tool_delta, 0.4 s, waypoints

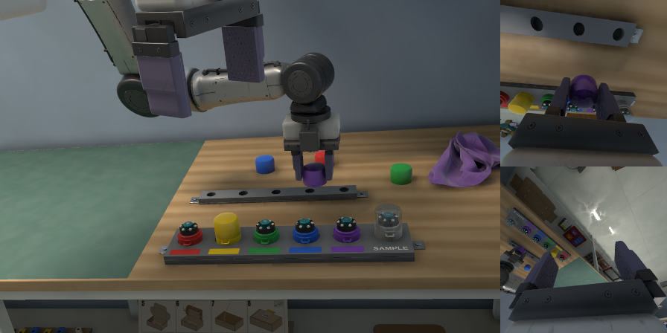R -49 118 454, 0 100 0, -59 0 -81, 94. L 72 408 870, 0 100 0, 98 0 -21, 43. Base. Camera 500, -5 41 91, 99 11 0

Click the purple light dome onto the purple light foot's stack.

R500500500 L417549501500500501491 B500500500
